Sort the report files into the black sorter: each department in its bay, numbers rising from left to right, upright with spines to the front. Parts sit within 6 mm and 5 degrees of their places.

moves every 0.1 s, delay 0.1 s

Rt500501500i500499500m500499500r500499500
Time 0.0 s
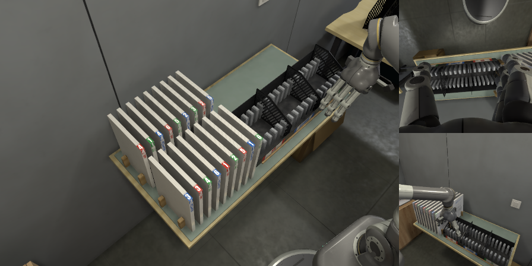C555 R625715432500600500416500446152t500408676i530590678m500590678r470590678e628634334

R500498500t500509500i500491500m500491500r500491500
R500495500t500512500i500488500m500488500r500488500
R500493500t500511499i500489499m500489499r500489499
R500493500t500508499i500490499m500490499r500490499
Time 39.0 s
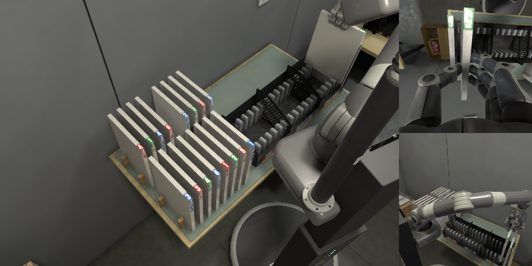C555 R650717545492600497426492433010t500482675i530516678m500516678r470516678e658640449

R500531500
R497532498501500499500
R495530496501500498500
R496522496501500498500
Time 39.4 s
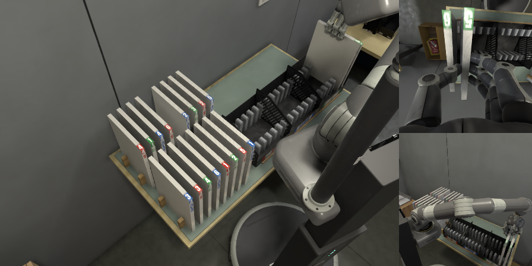C555 R650731545492600498426493433010t500482675i530515677m500516678r470516678e662645449

R498514498500500498500
R499507499
hold
R500500499
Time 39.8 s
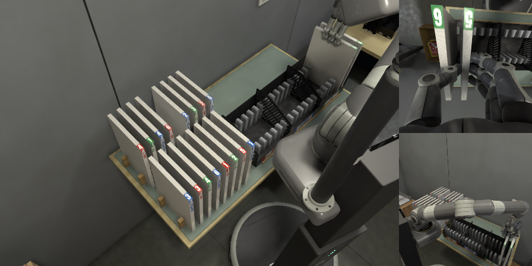C555 R649737544495600498426495433010t500482675i530516677m500516678r470516678e663647449

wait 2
R500501499t500510496i500495498m500494498r500494498
Rt500500501i500499500m500499500r500499500
Rt500498500i500501500m500502500r500502500
Rt500498500i500503500m500503500r500503500
Rt500498499i500503500m500503500r500503500
hold
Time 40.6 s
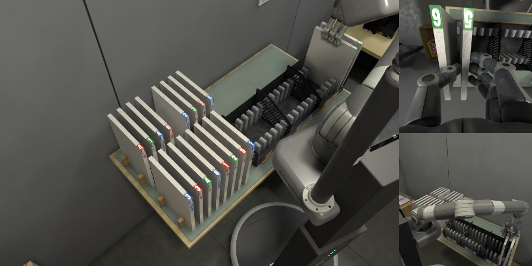C555 R649737544495600498426495433014t500480676i530517678m500517678r470517678e663646449

Rt500498500
Rt500498500i500501500
R500497500
R500491500
R497484498i500501500m500501500r500501500
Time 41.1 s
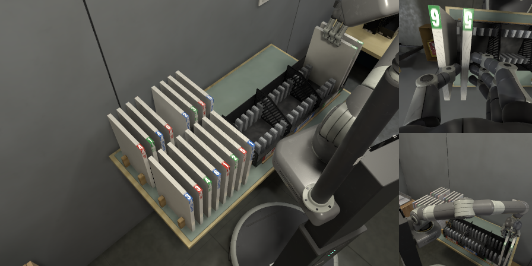C555 R649737544495600498426495433018t500478675i530519678m500519678r470519678e663646449

R492480492
R483480483i500501500e500483486
R471483472i500501500m500501500r500501500e501479480
R462488463t500499501m500501500r500501500e500475475
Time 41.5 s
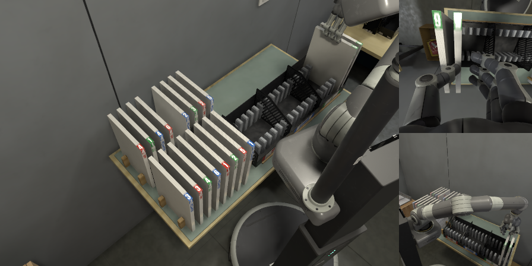C555 R645729540495600498426495433019t500477675i530520678m500520678r470520678e662641445

R456492457i500501500e498474474
R453495455m500501500r500501500e496475475
R452498454e494478477
R452500454e492480479
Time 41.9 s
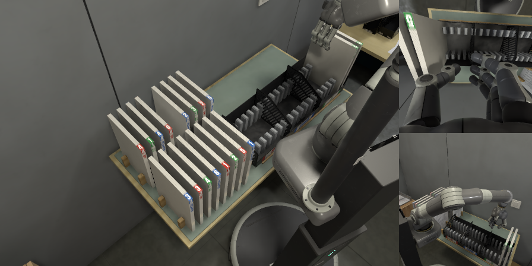C555 R627725522495600499426496433021t500476676i530521678m500521678r470521678e661629433

R452500453e491481481
R452499453498500501500e490483484
R452499454e488485486
R452500454e487486487
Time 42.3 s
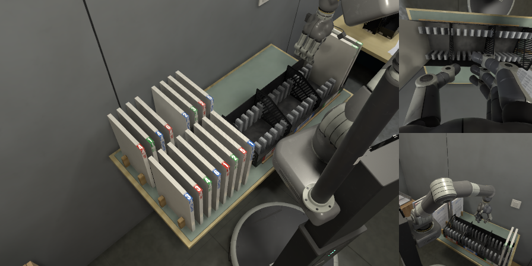C555 R606725502495600498426495433022t500476676i530521678m500521678r470521678e657620424

R451500454e487487490
R451499454e486488492
R452499455e485489495
R452500454e484490497
